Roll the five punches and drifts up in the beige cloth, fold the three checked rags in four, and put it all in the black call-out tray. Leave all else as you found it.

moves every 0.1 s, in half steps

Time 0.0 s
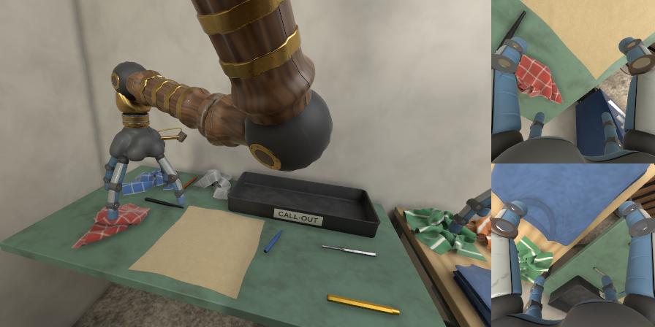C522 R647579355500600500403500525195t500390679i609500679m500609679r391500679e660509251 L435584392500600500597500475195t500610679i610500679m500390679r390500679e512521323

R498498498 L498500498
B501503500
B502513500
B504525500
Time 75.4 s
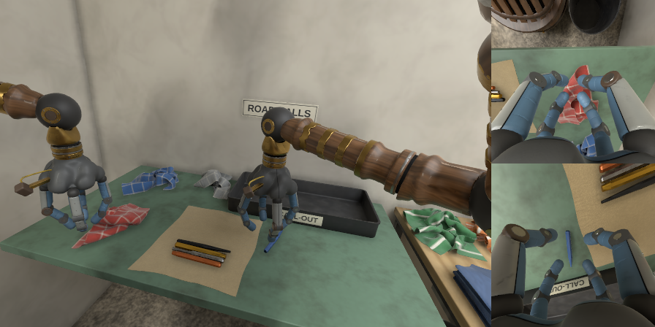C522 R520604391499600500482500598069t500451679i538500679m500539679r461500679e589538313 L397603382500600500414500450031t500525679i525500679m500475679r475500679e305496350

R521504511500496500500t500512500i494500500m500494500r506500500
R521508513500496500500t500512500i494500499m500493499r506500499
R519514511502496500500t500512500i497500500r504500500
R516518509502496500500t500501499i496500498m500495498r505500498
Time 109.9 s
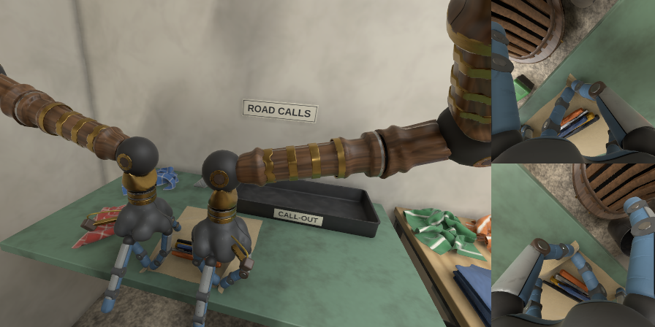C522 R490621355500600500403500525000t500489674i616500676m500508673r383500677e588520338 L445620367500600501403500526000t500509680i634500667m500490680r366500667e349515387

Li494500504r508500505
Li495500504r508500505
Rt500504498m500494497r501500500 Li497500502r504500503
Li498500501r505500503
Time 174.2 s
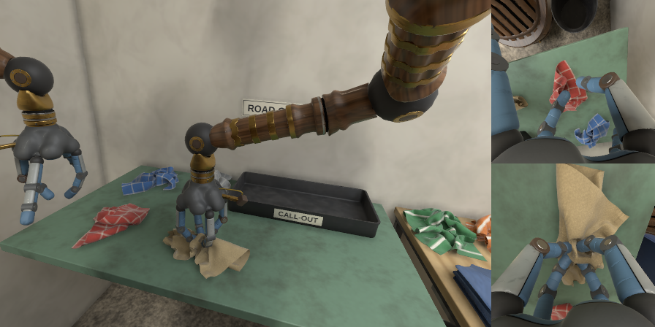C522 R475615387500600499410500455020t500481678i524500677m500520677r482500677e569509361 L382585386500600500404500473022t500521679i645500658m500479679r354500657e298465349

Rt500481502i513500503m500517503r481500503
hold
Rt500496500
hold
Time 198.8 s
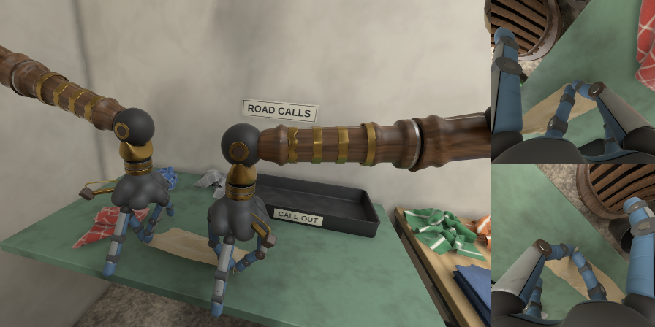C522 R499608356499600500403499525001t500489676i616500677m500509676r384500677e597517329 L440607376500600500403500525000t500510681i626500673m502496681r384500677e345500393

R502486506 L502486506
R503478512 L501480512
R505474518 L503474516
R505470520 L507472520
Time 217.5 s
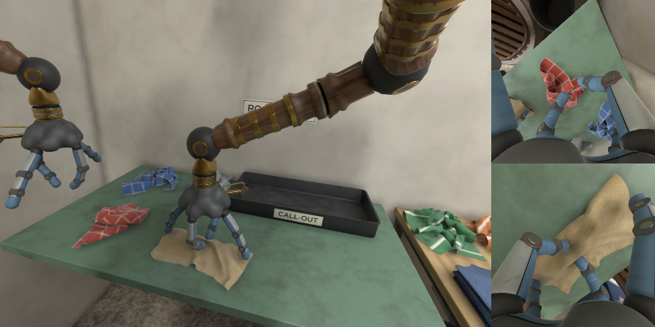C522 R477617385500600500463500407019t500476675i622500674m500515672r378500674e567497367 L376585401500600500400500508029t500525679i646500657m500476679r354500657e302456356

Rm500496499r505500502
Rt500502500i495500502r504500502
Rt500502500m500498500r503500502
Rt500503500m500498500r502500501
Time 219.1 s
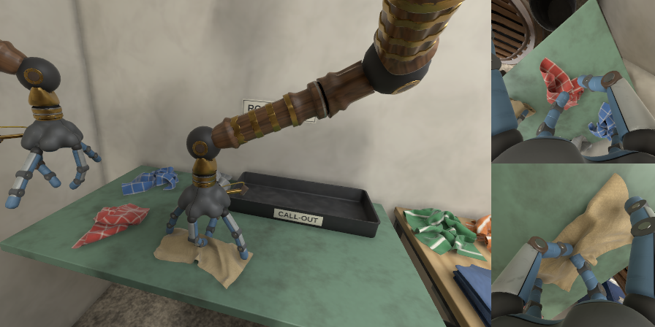C522 R476617385500600500463500407000t500486674i618500676m500505671r382500676e567497367 L376585400500600500400500508029t500525679i646500657m500476679r354500657e302456356

Rt500516490m500480485
Rt500517489i499500500m500479484r501500500
Ri498500501m500478483
Rr502500501
R502498496
R502496496
R502494498
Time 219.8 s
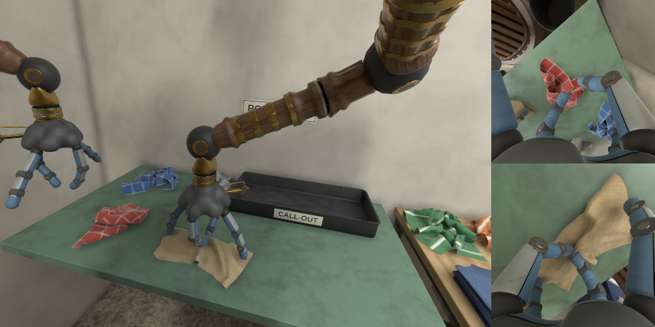C522 R477616384500600500463500407000t500486674i616500677m500505671r384500677e567497367 L376585400500600500400500508029t500525679i646500657m500476679r354500657e302456356

R500492498i499500500r501500500
R500492498
R502492498
R502492498
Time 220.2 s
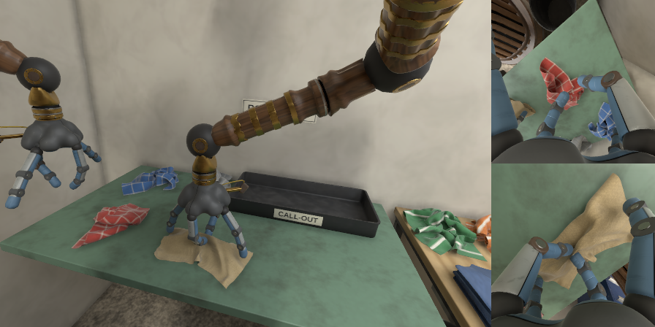C522 R477615384500600500463500407000t500486674i615500677m500505671r385500677e568496367 L376585400500600500400500508029t500525679i646500657m500476679r354500657e302456356

R502492498
R500490498
R500490498
R502490498
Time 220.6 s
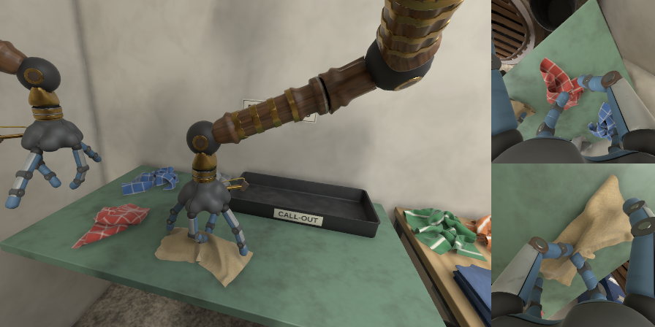C522 R476614385500600500463500407000t500486674i615500677m500505671r385500677e568495368 L376585400500600500400500508029t500525679i646500657m500476679r354500657e302456356

R502492496
R500492496
R500490498
Rt500518488
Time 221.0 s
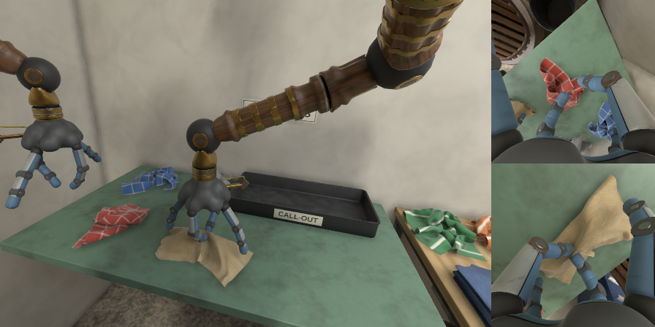C522 R476612385500600500463500407000t500486674i615500677m500505671r385500677e568495368 L376585401500600500400500508029t500525679i646500657m500476679r354500657e302456356

hold
Rm500477482
hold
hold
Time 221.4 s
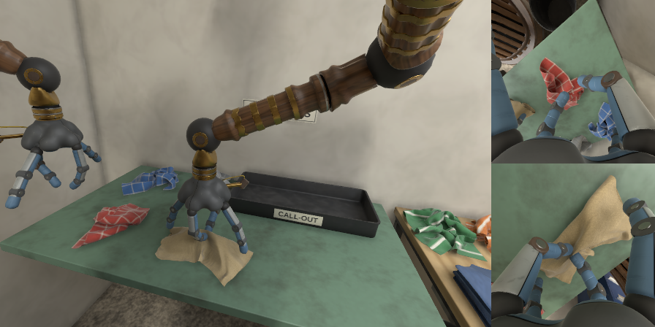C522 R477612385500600500463500407000t500486674i615500677m500505671r385500677e568495368 L376585400500600500400500508029t500525679i646500657m500476679r354500657e302456356

hold
hold
hold
hold
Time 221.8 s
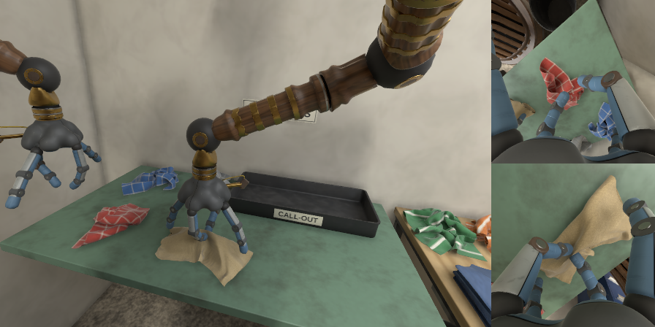C522 R476612385500600500463500407000t500486675i615500677m500505671r385500677e568495368 L376585400500600500400500508029t500525679i646500657m500476679r354500657e302456356

hold
hold
hold
hold
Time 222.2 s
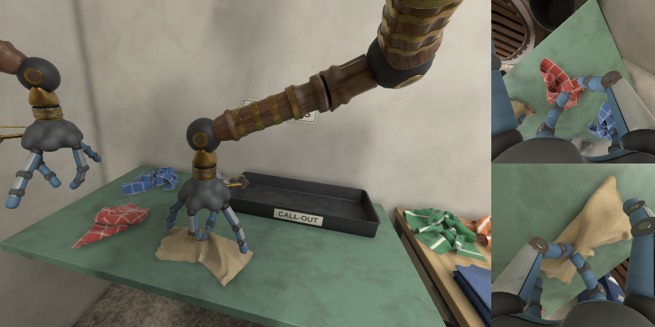C522 R476612385500600500463500407000t500486675i615500677m500505671r385500677e568495368 L376585400500600500400500508029t500525679i646500657m500476679r354500657e302456356

hold
R502494496
R502490496
R500486498
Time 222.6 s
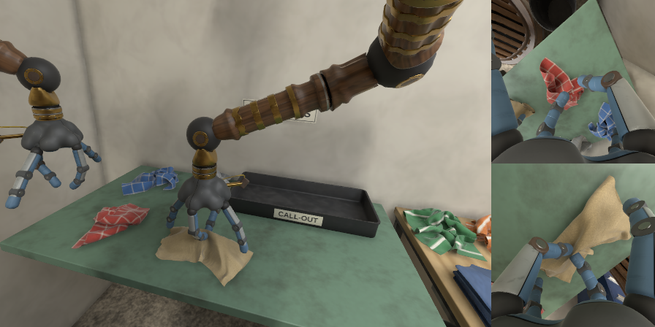C522 R477611384500600500463500407000t500486675i615500677m500505671r385500677e568494368 L376585401500600500400500508029t500525679i646500657m500476679r354500657e302456356

R500486498
R500486498
R502488498
R502488498
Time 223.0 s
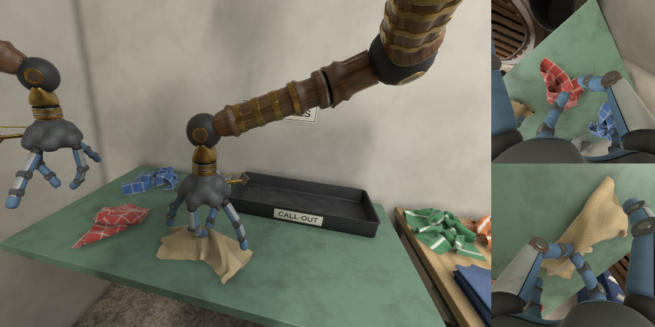C522 R477609384500600500463500407000t500486675i615500677m500504671r385500677e569493368 L376585400500600500400500508029t500525679i646500657m500476679r354500657e302456356

R500488498
R500486498
R502486498
R502488498
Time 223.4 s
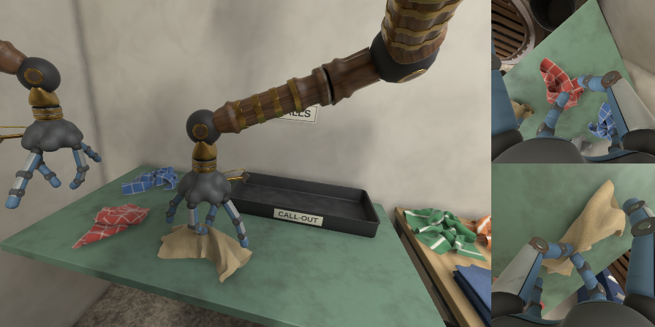C522 R477607385500600500463500407000t500486675i615500677m500504671r385500677e569492368 L376585401500600500400500508029t500525679i646500657m500476679r354500657e302456356

R502488496
Re498490504
hold
R500494498
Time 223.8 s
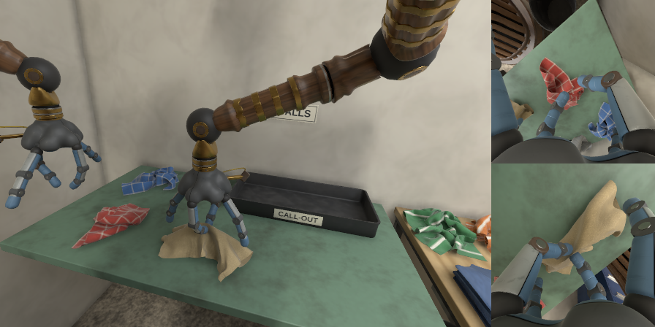C522 R477606384500600500463500407000t500486675i615500677m500504671r385500677e569491368 L376585401500600500400500508029t500525679i646500657m500476679r354500657e302456356

hold
hold
hold
hold
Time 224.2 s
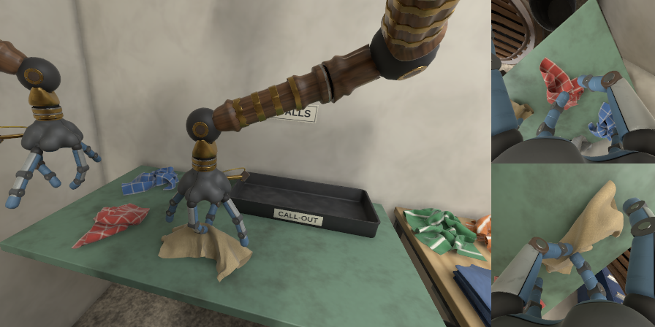C522 R477606384500600500463500407000t500486675i615500677m500504671r385500677e569491368 L376585401500600500400500508029t500525679i646500657m500476679r354500657e302456356

hold
hold
hold
hold
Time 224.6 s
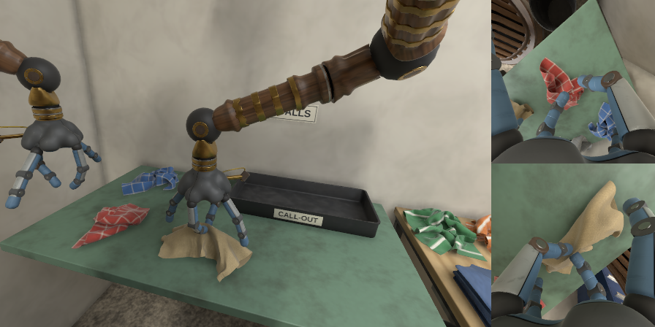C522 R477606384500600500463500407000t500486675i615500677m500504671r385500677e569491368 L376585401500600500400500508029t500525679i646500657m500476679r354500657e302456356

hold
hold
hold
hold
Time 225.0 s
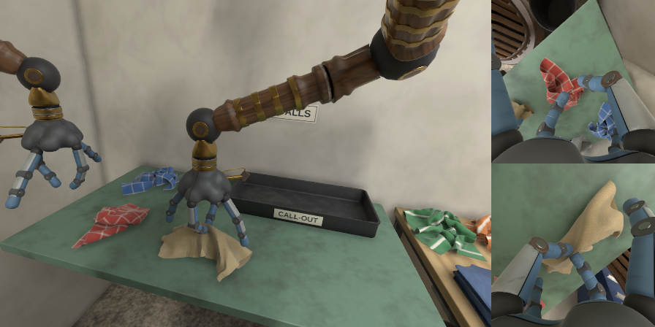C522 R477606384500600500463500407000t500486675i615500677m500504671r385500677e569491368 L376585401500600500400500508029t500525679i646500657m500476679r354500657e302456356

hold
hold
hold
hold
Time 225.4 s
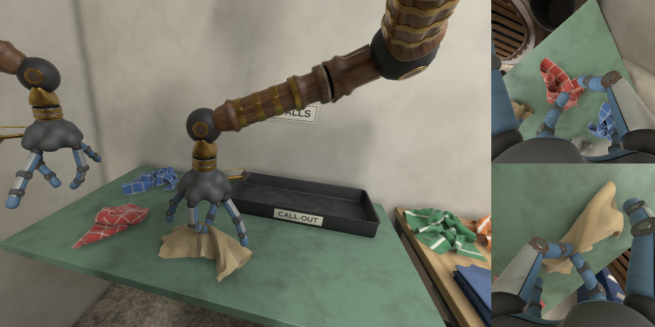C522 R477606384500600500463500407000t500486675i615500677m500504671r385500677e569491368 L376585401500600500400500508029t500525679i646500657m500476679r354500657e302456356

hold
hold
hold
hold
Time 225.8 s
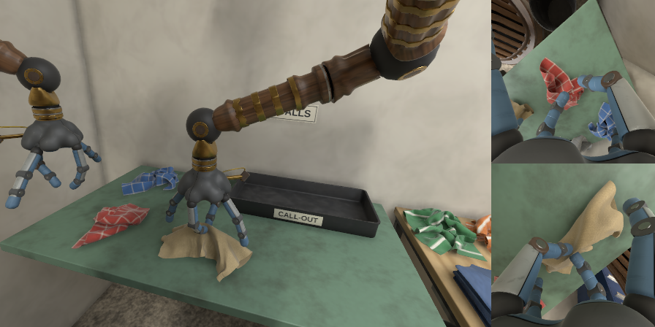C522 R477606384500600500463500407000t500486675i615500677m500504671r385500677e569491368 L376585401500600500400500508029t500525679i646500657m500476679r354500657e302456356

hold
hold
hold
hold
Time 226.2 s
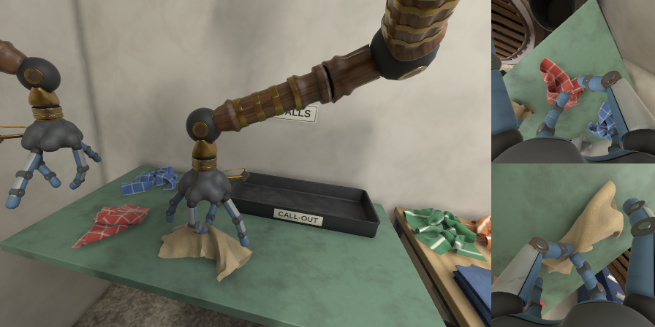C522 R477606384500600500463500407000t500486675i615500677m500504671r385500677e569491368 L376585401500600500400500508029t500525679i646500657m500476679r354500657e302456356

hold
hold
R502490498
R502486498
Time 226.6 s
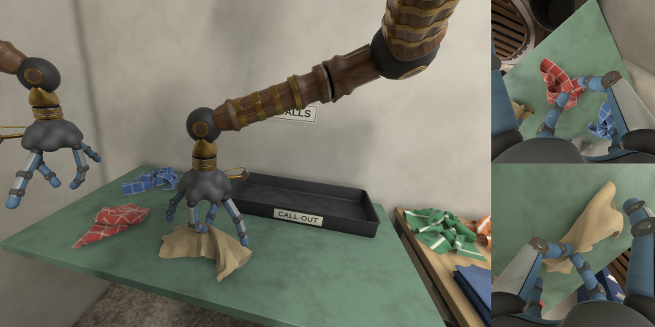C522 R477606385500600500463500407000t500486675i615500677m500504671r385500677e569491368 L376585401500600500400500508029t500525679i646500657m500476679r354500657e302456356

R500486498
R500486496
R502484496
R502482498
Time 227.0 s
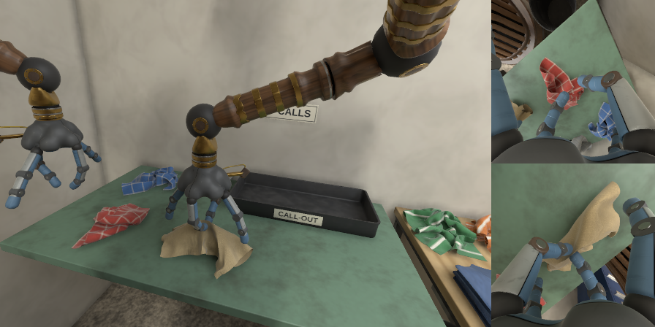C522 R477603384500600500463500407000t500486675i615500677m500504671r385500677e570489369 L376585401500600500400500508029t500525679i646500657m500476679r354500657e302456356

R502484498
R502484498
R500484498
R500484498
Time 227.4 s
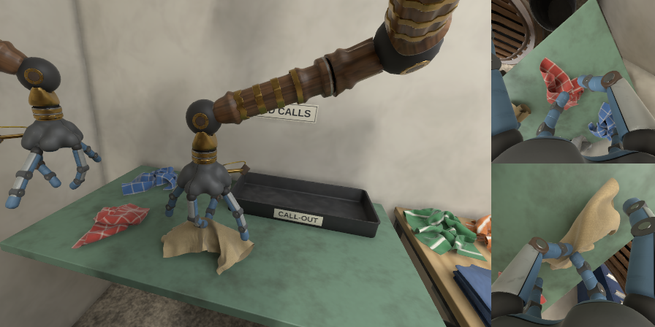C522 R476601384500600500463500407000t500486675i615500677m500504671r385500677e570488369 L376585401500600500400500508029t500525679i646500657m500476679r354500657e302456356

hold
R502492498
hold
hold
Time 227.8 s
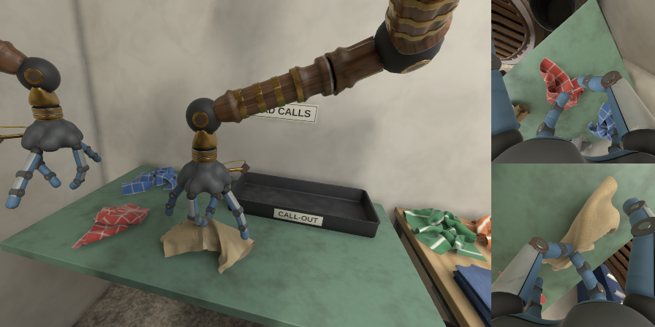C522 R477601384500600500463500407000t500486675i615500677m500504671r385500677e570488369 L376585401500600500400500508029t500525679i646500657m500476679r354500657e302456356

hold
hold
hold
hold
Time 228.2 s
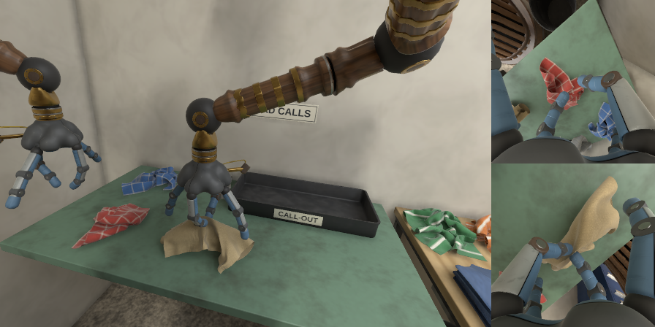C522 R477601384500600500463500407000t500486675i615500677m500504671r385500677e570488369 L376585401500600500400500508029t500525679i646500657m500476679r354500657e302456356

hold
hold
hold
hold
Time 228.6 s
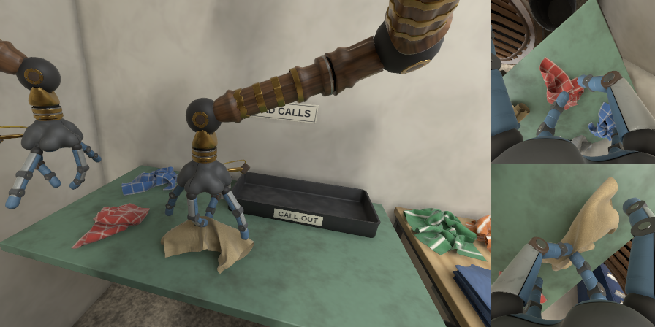C522 R477601384500600500463500407000t500486675i615500677m500504671r385500677e570488369 L376585401500600500400500508029t500525679i646500657m500476679r354500657e302456356

R502488498502502500500
R502482498502504500500
R504472498500508500500t500519487
R508466498500512500500
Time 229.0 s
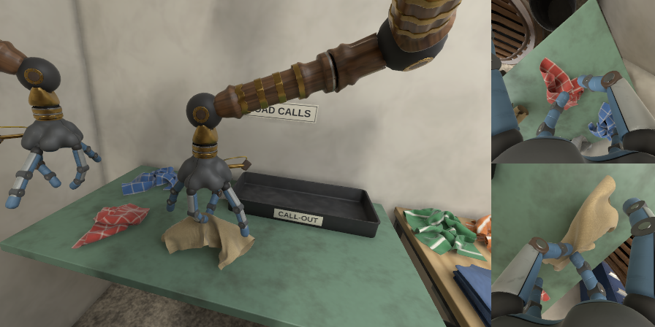C522 R477597385500600500459500409000t500486675i615500677m500504671r385500677e571487368 L376585401500600500400500508029t500525679i646500657m500476679r354500657e302456356

R512466501500514500500
R514468501500512500500
R516468503500512502500
R518468505500514500500e516482495
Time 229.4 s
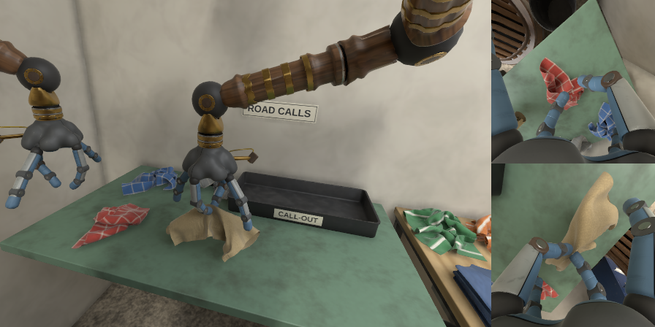C522 R480591386499600500449500414000t500486675i615500677m500504671r385500677e576484367 L376585401500600500400500508029t500525679i646500657m500476679r354500657e302456356

R522470505500514500500e514482495
R522474503500512500500e516484493
R518480503500516500500e512494493
R514486501500522500500e510500493
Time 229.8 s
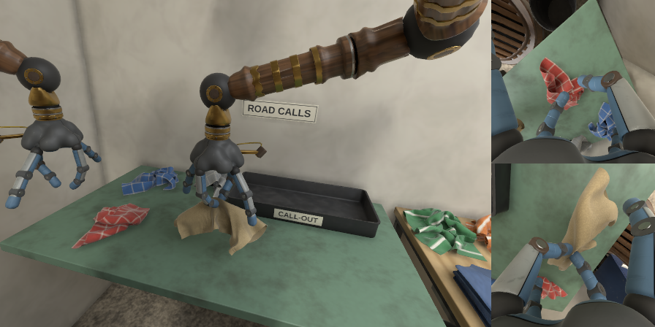C522 R484587387500600500441500419000t500486675i615500677m500504671r385500677e580481365 L376585400500600500400500508029t500525679i646500657m500476679r354500657e302456356

R514488501500522500500e508504492
R516488503500522500500e513502491
R518488503500524500500e513500491
R518488503500524500500e513500491
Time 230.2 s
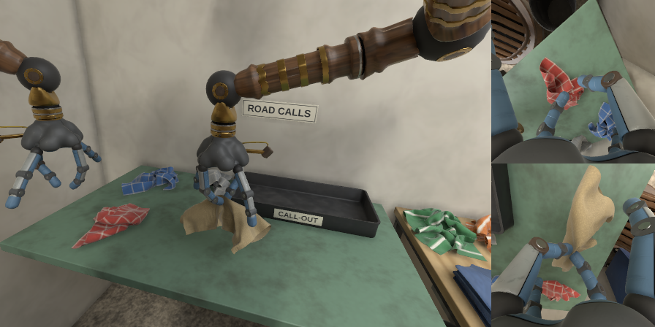C522 R487586388500600500426500433000t500486675i615500677m500504671r385500677e583482363 L376585401500600500400500508029t500525679i646500657m500476679r354500657e302456356

R522488503500522500500e515500489
R524488503500522500500e517502487
R526488503500522500500e515502487
R526488503500524500500e519500485
